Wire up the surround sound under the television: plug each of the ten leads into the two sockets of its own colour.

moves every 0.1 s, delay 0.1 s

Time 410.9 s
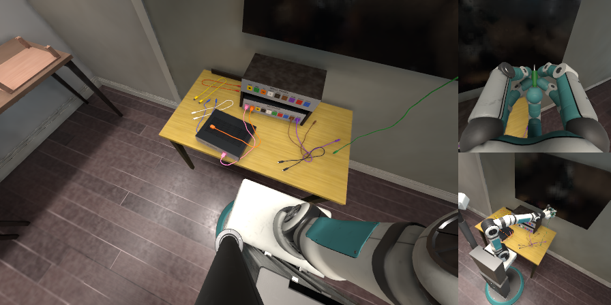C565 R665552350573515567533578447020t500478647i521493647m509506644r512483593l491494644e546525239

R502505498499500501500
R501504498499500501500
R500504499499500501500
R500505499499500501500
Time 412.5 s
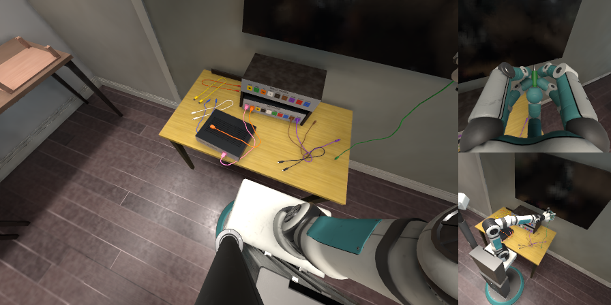C565 R665562350572522566530576442020t500478647i521493647m509506644r512483593l491494644e547525240

R499504499
R500505499499500501500
R500505499
R499506499499499501500
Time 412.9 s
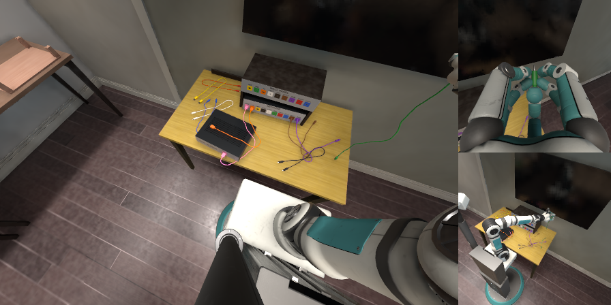C565 R664564350571524566529576442020t500478647i521493647m509506644r512483593l491494644e548525241

R498508500498499501500
R498510500
R497513500498500502500
R495516499497499503500
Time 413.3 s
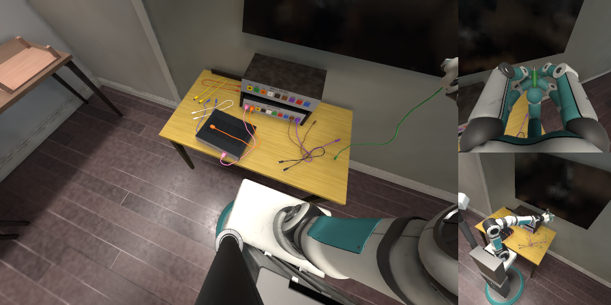C565 R663569350570527566528575440020t500478647i521493647m509506644r512483593l491494644e548525241

R492520499497499503500
R488525500497498503500
R482530500495497504500
R477532499494497505500
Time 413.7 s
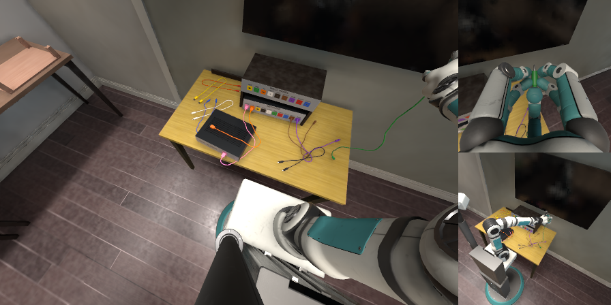C565 R658580350567534566526573436020t500478647i521493647m509506644r512483593l491494644e548525241

R474532498495496505500
R474530497495496505500
R484518498
R495505499
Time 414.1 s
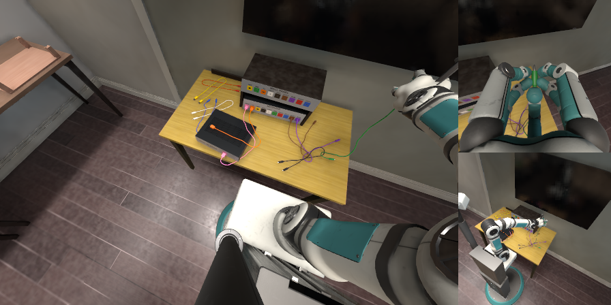C565 R648592349562542567525570433020t500478647i521493647m509506644r512483593l491494644e547525238

R500500500500500501500
hold
hold
hold
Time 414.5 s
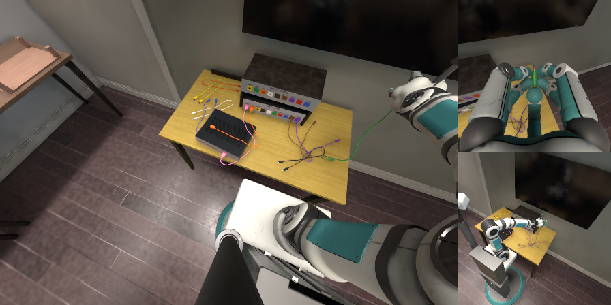C565 R648592349561543567524570433020t500478647i521493647m509506644r512483593l491494644e547525238

hold
hold
R490514498498498502500
R479529497495497504500
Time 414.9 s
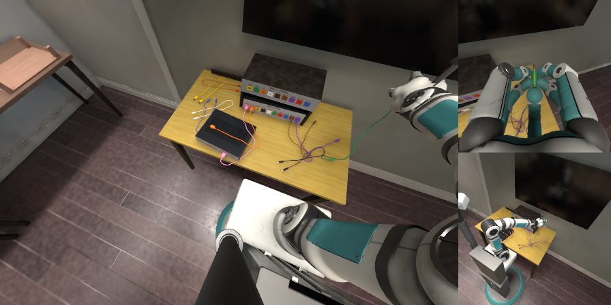C565 R646595349560544567524569432020t500478647i521493647m509506644r512483593l491494644e546525238

R475535496494497505500
R476535496495497505500
R477535496495497505500
R477535496494497506500
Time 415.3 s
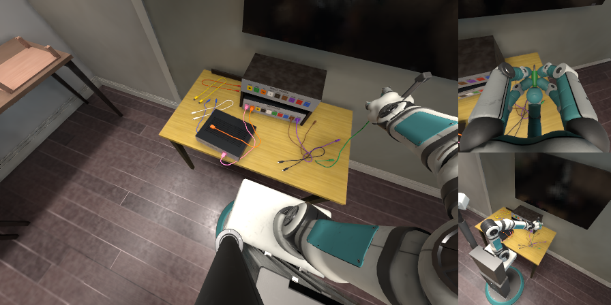C565 R635610348553554565523565428020t500478647i521493647m509506644r512483593l491494644e547525238

R478535496494497506500
R479535497494497506500
R479535498493497506500
R479535500493496506500
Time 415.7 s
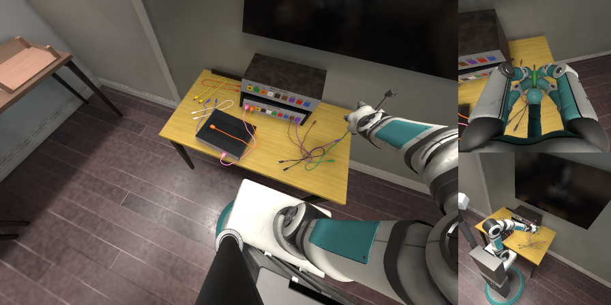C565 R625626346545564562520560423020t500478647i521493647m509506644r512483593l491494644e550525241

R479535502493496507500
R479535504493497507500
R479534507495497505500
R478532511496496504500
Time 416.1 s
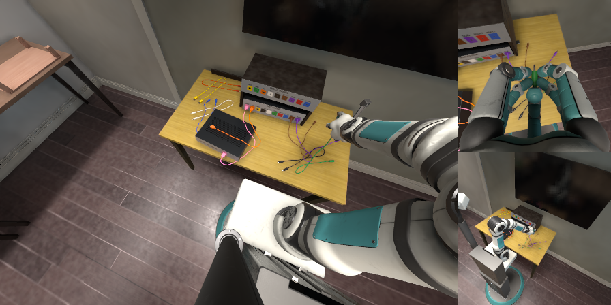C565 R616642348536573557519554418020t500478647i521493647m509506644r512483593l491494644e556525250

R477529515497496503500
R476528519499496502500
R476527522500497501500
R476526524501497501500
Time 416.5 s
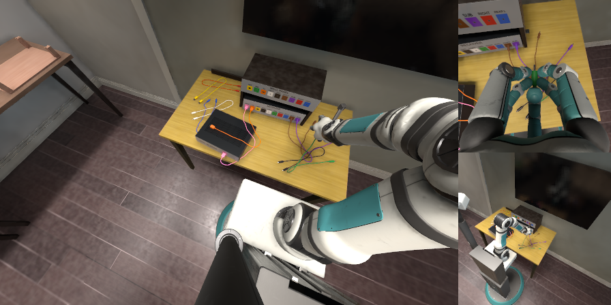C565 R606656356531576557522552418020t500478647i521493647m509506644r512483593l491494644e561527264

R475526527502496501500
R474527530502496500500
R474528531502497499500
R474528530502497499500
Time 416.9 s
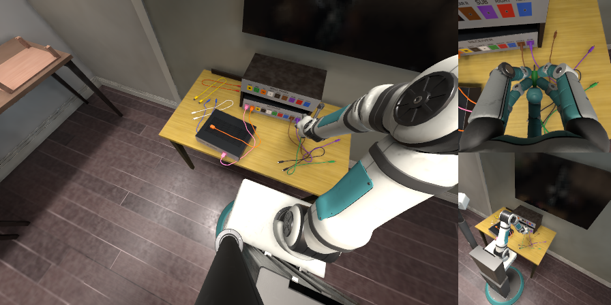C565 R594668369529575560526554420020t500478647i521493647m509506644r512483593l491494644e563533282

R474528530502497500500
R474527530502497500500
R475528530502496499500
R476528530503496499500
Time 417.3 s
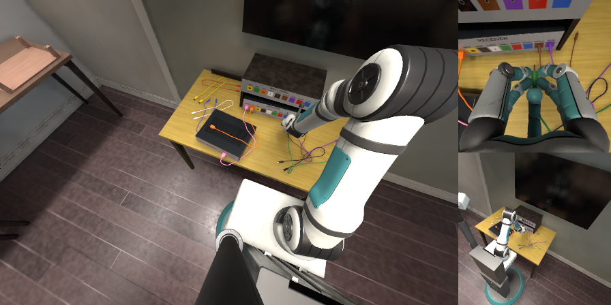C565 R583681383527573563531555423020t500478647i521493647m509506644r512483593l491494644e561543299

R477529531503497499500
R478530531502497499500
R481530531502497499500
R485530531502497500500
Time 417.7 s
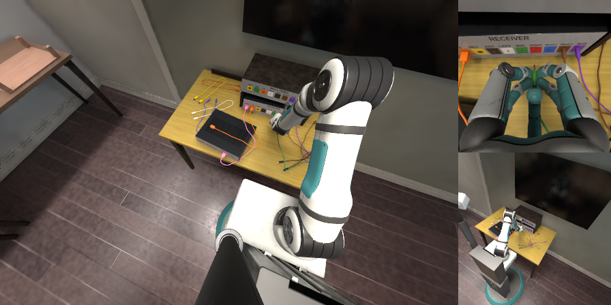C565 R573694397525571566535557426020t500478647i521493647m509506644r512483593l491494644e556557314

R492527527502498500500
R499521520
R502511510501499500500
hold
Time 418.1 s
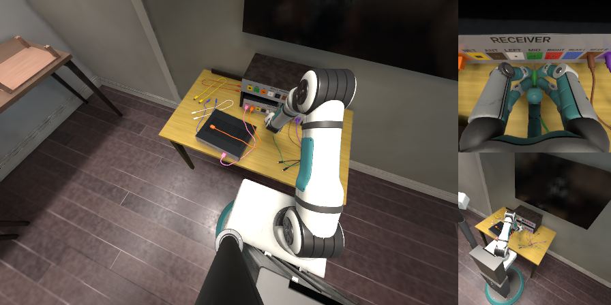C565 R571704406524570568537558427020t500478647i521493647m509506644r512483593l491494644e555568321

hold
hold
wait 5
R500498499
hold
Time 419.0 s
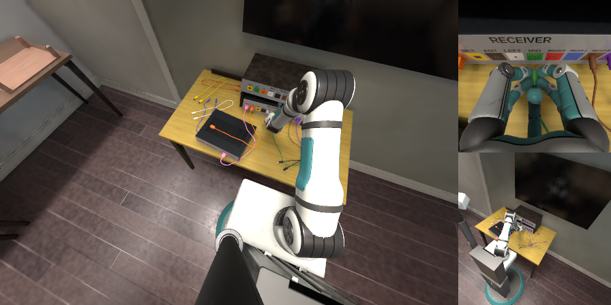C565 R571704406524569568537558428020t500478647i521493647m509506644r512483593l491494644e556568321

hold
hold
R503500505497501501500
R505502512495502502500
R504501511496501501500
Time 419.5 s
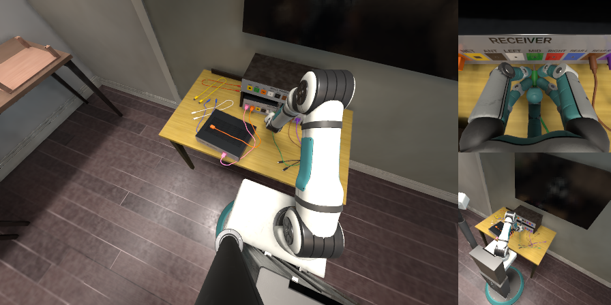C565 R572704408524571566536557426020t500478647i521493647m509506644r512483593l491494644e556568322

R503500506
R502498504500500500500
R502498504
hold
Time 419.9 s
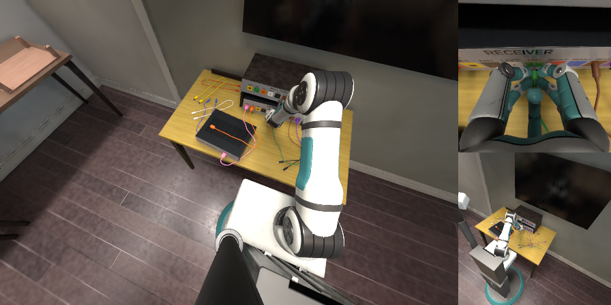C565 R573705411524573564535555424020t500478647i521493647m508506644r512483593l491494644e557569322

hold
hold
hold
hold
R502499503
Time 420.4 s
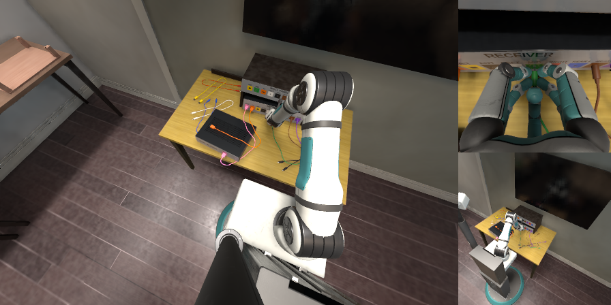C565 R573705412524573564535555424020t500478647i521493647m508507644r512483593l490495644e557569322

R503499506
R504498507
R504498508
R503498506
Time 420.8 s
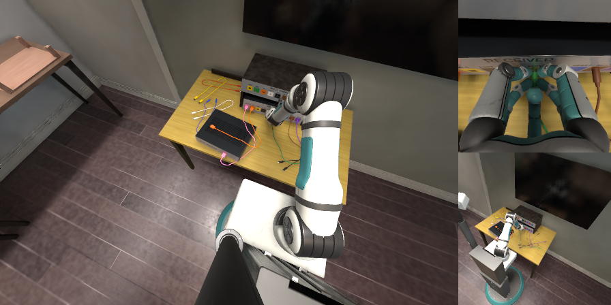C565 R574705414523574563535555424020t500479646i521493646m507509644r512483593l489497645e557570323

hold
R502499502t500499500i502499501
R501499500i503498501
Rt500499499
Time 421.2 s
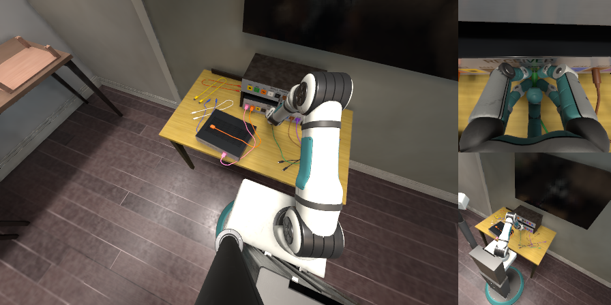C565 R574705414524574564535555424020t500478646i521493647m507509644r512483593l489497645e557570323

Rt500499500i503498501
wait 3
Ri499500500m505506500l492498500
hold
Rm505507500
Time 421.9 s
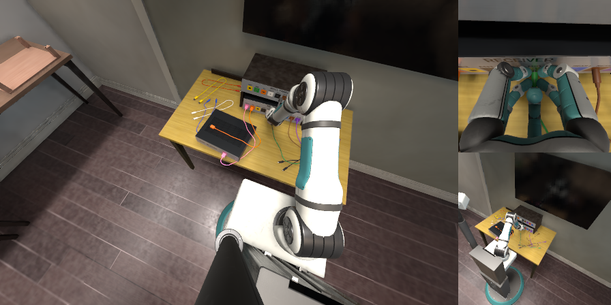C565 R574705414524573564535555424021t500478646i521494646m508510643r512483593l487496644e557570323

Rt500500501i500499501m504507500l494498500
Rt500501501i502498501m502503499l499499500
Ri503497502m500501500l501500500
hold
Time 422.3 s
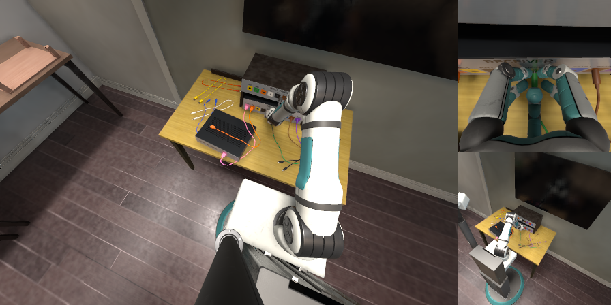C565 R574705414524573564535555424025t500480646i520494646m512516643r512483593l482494644e557570323

Rt500497500i502499500m499499500l502501500
Ri503498501
Ri505497501l501500500
Ri506497501
Ri507497502
R501499498t500499501i507496502
R499500492503499499500t500500501i506496503
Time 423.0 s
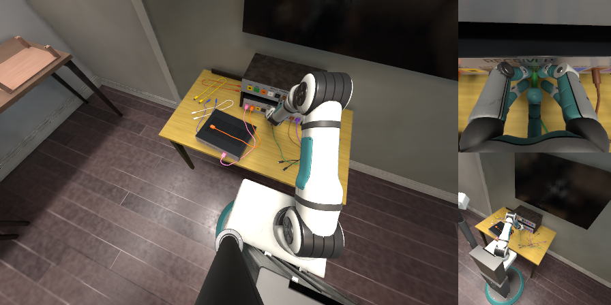C565 R574705414524573564535555424026t500477646i522493646m512515643r512483593l483494644e557570323

R496501486505498498500i505497504
R496501488504498499500i500500502m500499501
Ri496502499m499498502l501500501
Ri495503498m497497502l501501502
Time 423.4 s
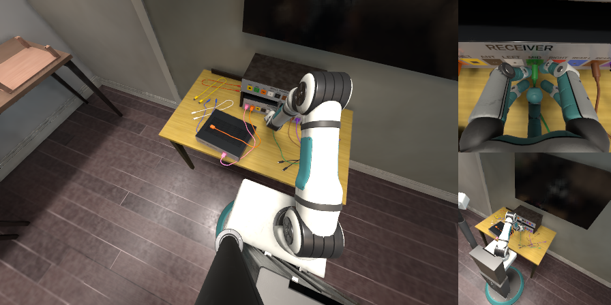C565 R573705410523569568538558428026t500478647i525491649m512515644r512483593l483494645e556570323

Ri496502498
Rm499499502
hold
R500499499i499501499m500500501
hold
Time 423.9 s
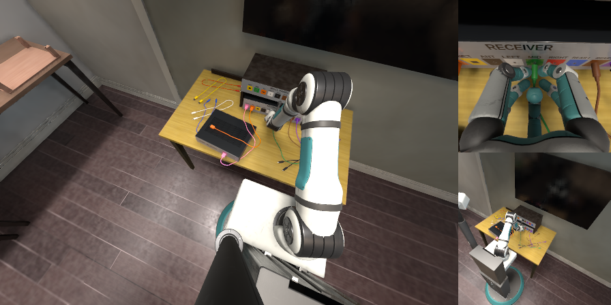C565 R572705410523569568537558428024t500478647i521493647m510513647r512483593l484495646e556570323

hold
Rm497497500l504501500
Rm491488492l514504493
Rm491488492l514504492
Rm491487491l515505491
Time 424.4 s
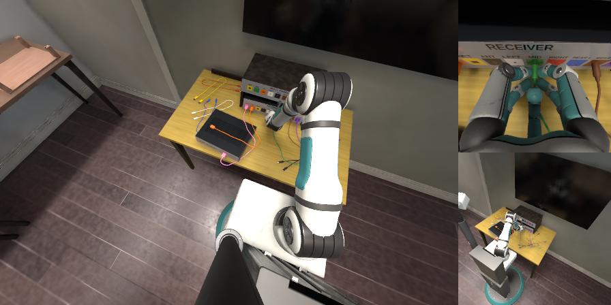C565 R572705410523570568537558428019t500478647i521493646m506507643r512483593l491496644e556570323

Rm491488490l514506490
R500499499m490489489l514507489
hold
Rm489491490
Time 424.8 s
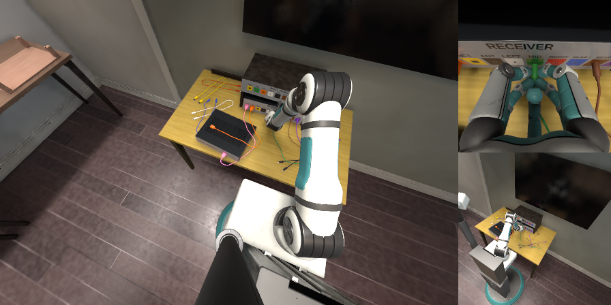C565 R572705410523570568537558428018t500478647i521493646m506505642r512483593l493496643e556570323

hold
Rl512507491
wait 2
R502499500
R504499501
R504498504
R503497507
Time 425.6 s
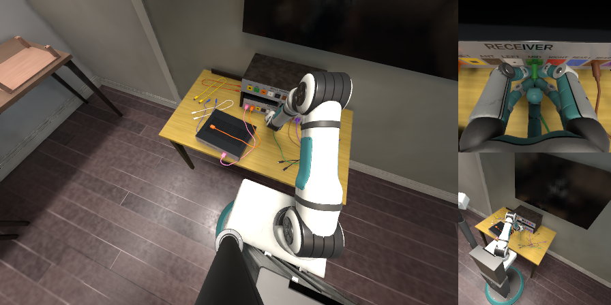C565 R573706410523570568537558428018t500478647i521493646m506506642r512483593l493497643e557570323

R504496509
R505495510
R505494511
R504493511l516502490
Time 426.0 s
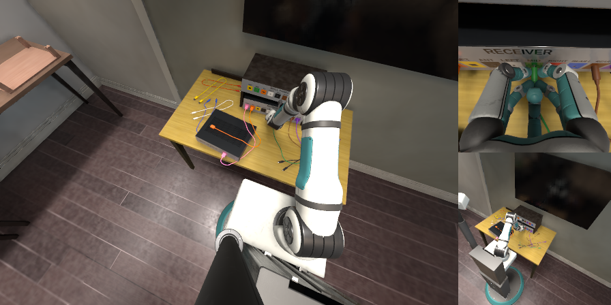C565 R574705412523570567537557427020t500478647i521493646m503510643r512483593l490500643e557570324

R504494510l516502490
hold
hold
hold
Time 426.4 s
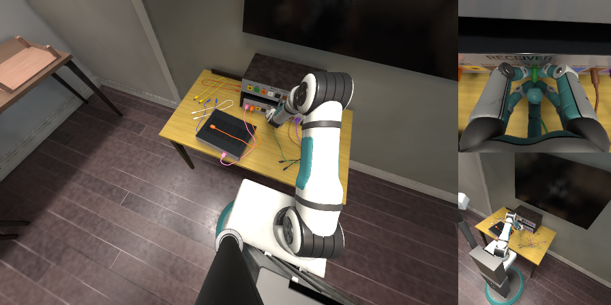C565 R574704414523570567537557427020t500478647i521493646m503510643r512483593l490500643e558570323

hold
hold
hold
R502498501
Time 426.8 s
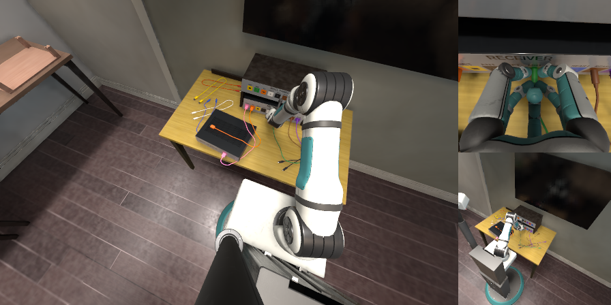C565 R574704414523570567537557427020t500478647i521493646m503510643r512483593l490500643e558570323

R501499497
R500501495
R499502494
Rm490490491l514507490
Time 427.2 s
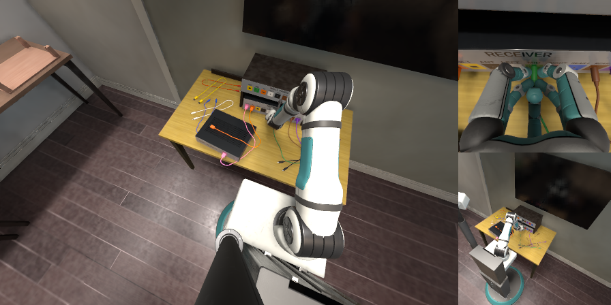C565 R573705412523570568537558428018t500478647i521493646m505506642r512483593l492496643e557570323

R500499496m489492491l512509491
hold
Rm490493492
Rm504505501l497499499
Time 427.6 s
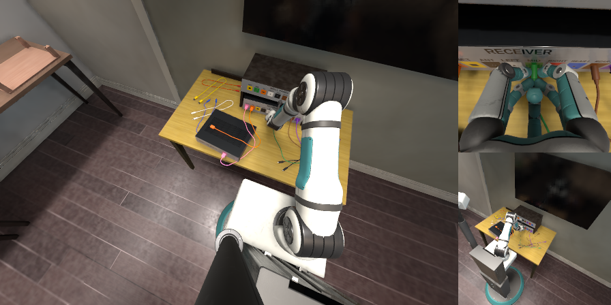C565 R573705411523569568538558428017t500478647i521493646m504504641r512483593l493496643e557570323

Rm505506500l493497500
hold
Rm505507501l493497500
Rm504506504l493499503
